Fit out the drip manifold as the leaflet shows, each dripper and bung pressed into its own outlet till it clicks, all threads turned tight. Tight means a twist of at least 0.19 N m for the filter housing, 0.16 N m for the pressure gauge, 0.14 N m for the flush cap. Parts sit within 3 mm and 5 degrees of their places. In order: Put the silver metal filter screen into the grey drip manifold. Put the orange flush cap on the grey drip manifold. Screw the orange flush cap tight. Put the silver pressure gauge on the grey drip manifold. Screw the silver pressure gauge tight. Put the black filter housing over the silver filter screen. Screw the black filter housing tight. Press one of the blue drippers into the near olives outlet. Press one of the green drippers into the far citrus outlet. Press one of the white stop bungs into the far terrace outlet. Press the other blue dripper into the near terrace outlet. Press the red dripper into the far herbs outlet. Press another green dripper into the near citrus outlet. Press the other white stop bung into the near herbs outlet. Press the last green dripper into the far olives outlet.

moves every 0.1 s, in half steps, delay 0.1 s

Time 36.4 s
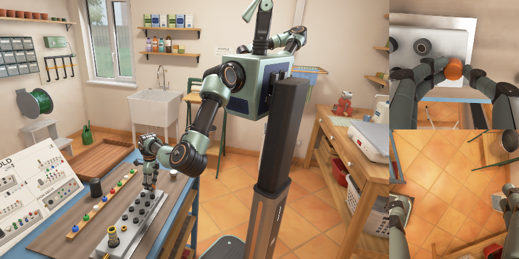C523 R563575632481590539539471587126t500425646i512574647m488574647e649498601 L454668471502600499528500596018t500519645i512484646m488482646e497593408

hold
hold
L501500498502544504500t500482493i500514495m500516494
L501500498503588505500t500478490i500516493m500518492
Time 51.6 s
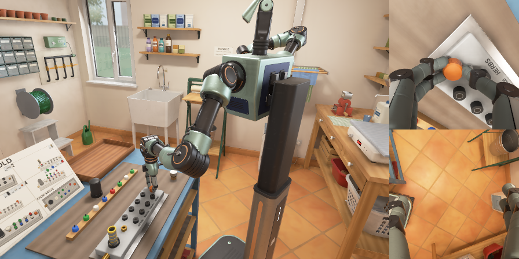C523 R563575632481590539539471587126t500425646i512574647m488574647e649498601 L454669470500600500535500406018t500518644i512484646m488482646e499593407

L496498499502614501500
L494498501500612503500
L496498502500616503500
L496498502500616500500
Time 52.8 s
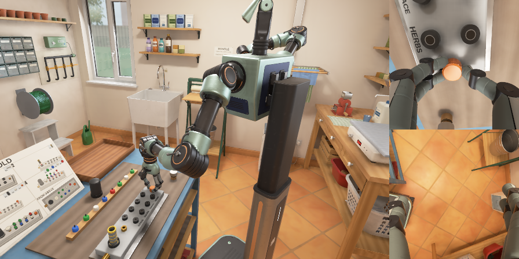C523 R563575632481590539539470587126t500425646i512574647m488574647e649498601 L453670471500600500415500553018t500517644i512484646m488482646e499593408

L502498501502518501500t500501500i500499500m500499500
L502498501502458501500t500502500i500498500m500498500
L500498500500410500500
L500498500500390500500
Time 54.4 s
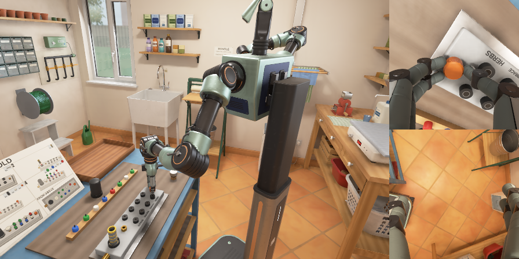C523 R563575632481590539539471587126t500425646i512574647m488574647e649498601 L454670470500600500536500407023t500521645i512481645m488479647e499593407

L503498500502384501500t500497499
L502498501501384498500
L502498501501384498500
L502498501500386500500t500496499
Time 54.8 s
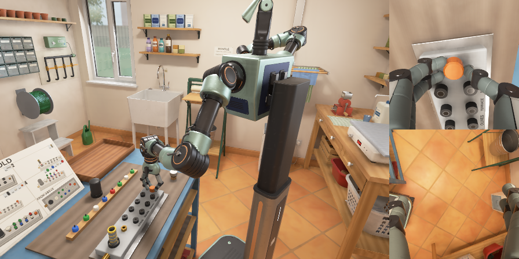C523 R563575632481590539539471587126t500425646i512574647m488574647e649498601 L454669470500600500594500465023t500521644i512482646m488479647e499593407

L500498503500388500500
L500500503500386500500t500496498i500501500
L500500500500384500500t500496498
L498498499500386500500
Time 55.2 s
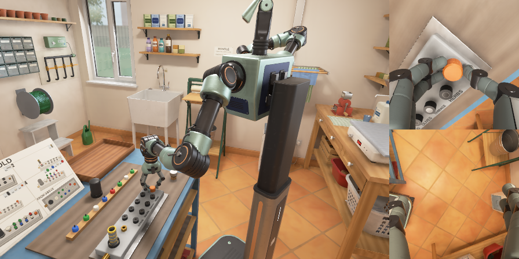C523 R563575632481590539539471587126t500425646i512574647m488574647e649498601 L454669471500600500590500545022t500519644i512482646m488479647e499593408

L498498499500386500500
L500498497500386500500
L500498497500388500500
L500500497500384500500t500498500i500500499
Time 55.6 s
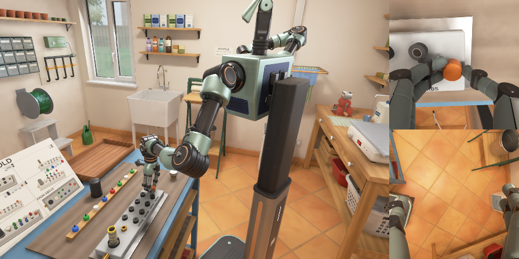C523 R563575632481590539539471587126t500425646i512574647m488574647e649498601 L454669471500600500527500596021t500519643i512482646m488478647e499594408

L500500497500394500500t500500501i500501500m500503499
L501498498500432500500t500495499i500506499m500508498
L503498500500472500500t500489496i500510497m500512496
L503498500t500487495i500511496m500512496
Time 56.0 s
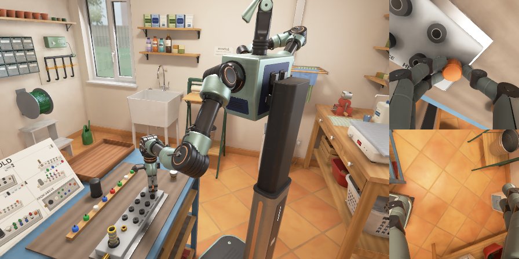C523 R563575632481590539539471587126t500425646i512574647m488574647e649498601 L453669471500600500467500594020t500518644i512483646m488480646e499594408

L503498500502506501500t500486495i500511496m500512496
L503498500502542501500t500484494i500512496m500513496
L503498500500582500500t500488496i500510497m500511497
L503498500500600500500t500488495
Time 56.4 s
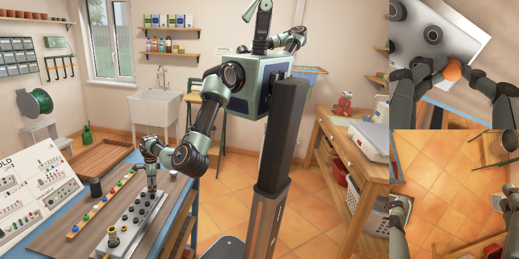C523 R563575632481590539539470587126t500425646i512574647m488574647e649498601 L453669471499600500486500599018t500517644i512484646m488481646e499593408

L504498498500604500500
L504500498500606500500
L503500497500604500500
L503498497500606500500
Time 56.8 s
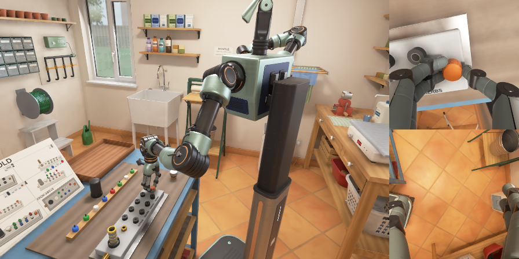C523 R563575632481590539539471587126t500425646i512574647m488574647e649498601 L454670471500600500558500582018t500518644i512484646m488481646e499594408

L501498496499606502500
L501500496499606502500i500509497m500510497
L501500496500598500500t500486494i500510496m500510496
L501498496500564500500t500483493i500511496m500512496
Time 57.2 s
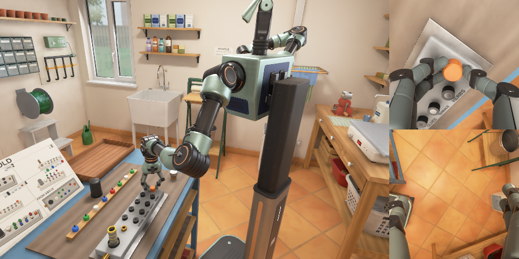C523 R563575632481590539539471587126t500425646i512574647m488574647e650498601 L454670471500600500598501519018t500518644i512484646m488481646e500594408

Lt500481491i500513495m500514495
Lt500480491i500514495
Lt500479490i500516494m500516494
L498498496500504500500
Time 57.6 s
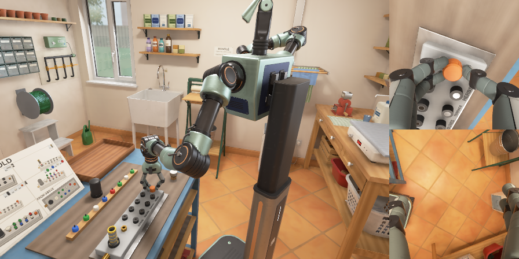C523 R563575632481590539539471587126t500425646i512574647m488574647e649498601 L454670471500600500600500500018t500518644i512484646m488482646e500593408

L498500496500522500500
L498500496500540500500
L498498496500552500500
L498498496500550500500
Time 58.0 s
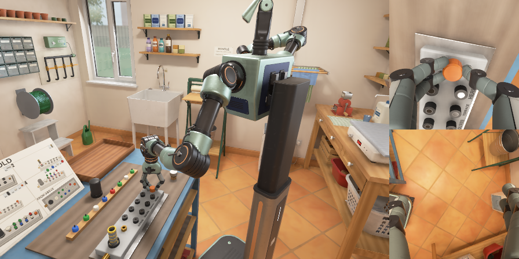C523 R563575632481590539539471587126t500425646i512574647m488574647e649498601 L454670471500600500598500480018t500518644i512485646m488482646e500593408

L498498496502532501500
hold
hold
L497498497500522500500
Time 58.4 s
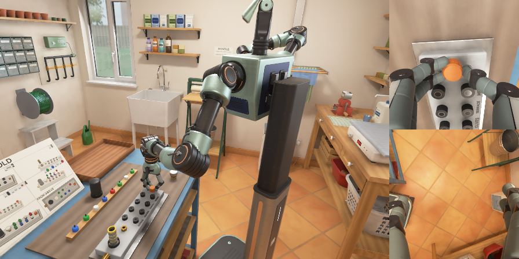C523 R563575632481590539539471587126t500425646i512574647m488574647e649498601 L455670471500600501592501461018t500518644i512485646m488482646e499593407

L497498497499544502500
L497498497499552502500
L497498497500550500500
L497498497500532500500
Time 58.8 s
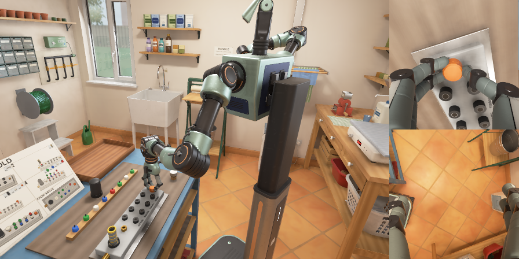C523 R563575632481590539539471587126t500425646i512574647m488574647e649498601 L455670471500600500577500436017t500518644i512485646m488482646e500593407

hold
L497498497500502500500
hold
hold
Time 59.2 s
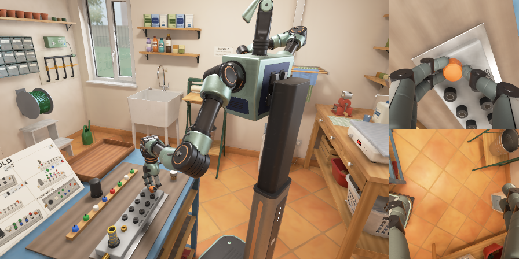C523 R563575632481590539539471587126t500425646i512574647m488574647e649498601 L454670471500600500570500428017t500518644i512485646m488482646e499593407

L497498497500522503500
L497498497500544503500
L497498497500552500500
L496498499500550500500
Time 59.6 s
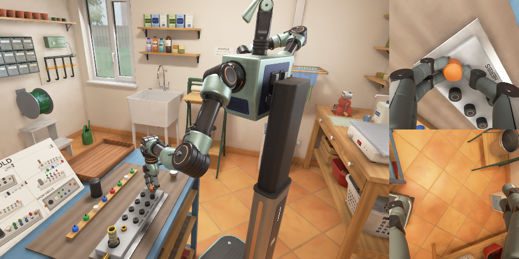C523 R563575632481590539539471587126t500425646i512574647m488574647e649498601 L455670470500600500553501415017t500518644i512485646m488482646e499593407

L496498499500532500500
Lt500478489i500515494m500515495
hold
hold
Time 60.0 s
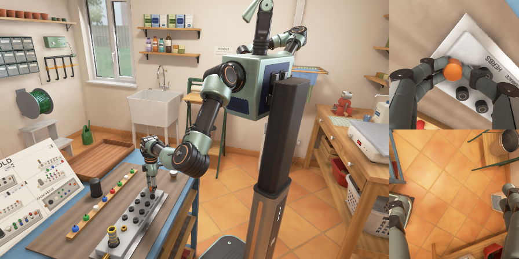C523 R563575632481590539539471587126t500425646i512574647m488574647e649498601 L454670470500600500536500407017t500518644i512485646m488482646e499593407

L496498499500512503500
L496498499500526503500
L496498499500534500500
L496498499500534500500
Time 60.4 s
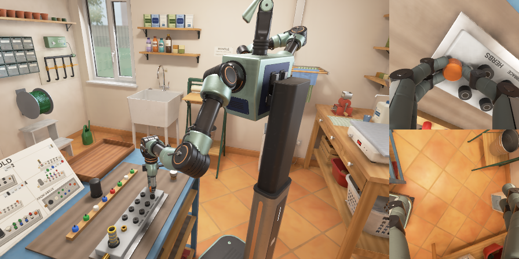C523 R563575632481590539539471587126t500425646i512574647m488574647e649498601 L454670470500600500524500403017t500518644i512484646m488482646e499593407

L496498499500534500500
L494498501500532503500
L494498501500534503500
L496498502500534500500
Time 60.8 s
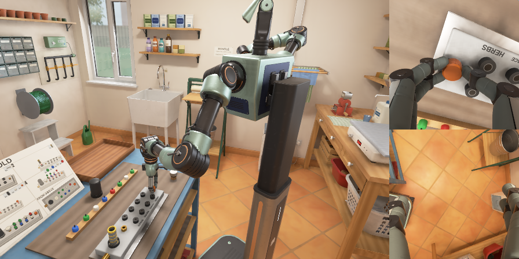C523 R563575632481590539539471587126t500425646i512574647m488574647e649498601 L454670470500600500500500400017t500517644i512484646m488482646e499593407

L496498502500534500500
L496498502500534500500
L496498502502534501500
L496498502502532501500
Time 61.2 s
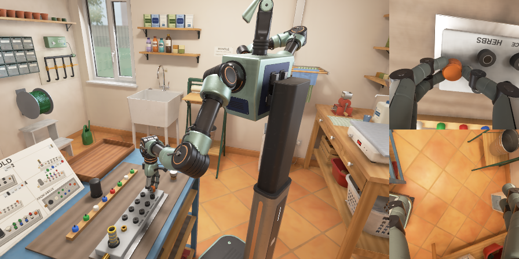C523 R563575632481590539539471587126t500425646i512574647m488574647e649498601 L454670470500600500475500403017t500517644i512484646m488482646e499593407

L496498502499532502500
L496498502499532502500
L496498502502534501500
L496498502502534501500
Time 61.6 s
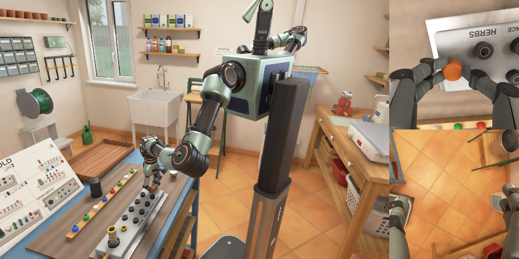C523 R563575632481590539539471587126t500425646i512574647m488574647e649498601 L454670470500600500453500412017t500517644i512484646m488481646e499593407

L497498503500534500500
L497498503499534502500
L497498503502532501500
L497498503502532501500
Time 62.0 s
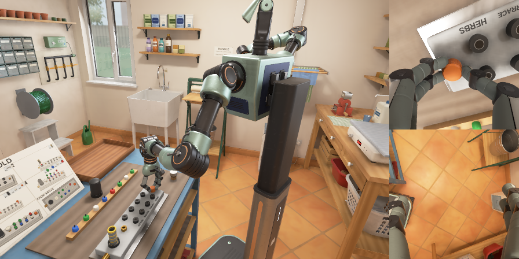C523 R563575632481590539539470587126t500425646i512574647m488574647e649498601 L454670470500600500432500426017t500517644i512484646m488481646e499593407

L497498503500534500500
L497498503499534502500
L499498504500534503500
L499496504502532501500
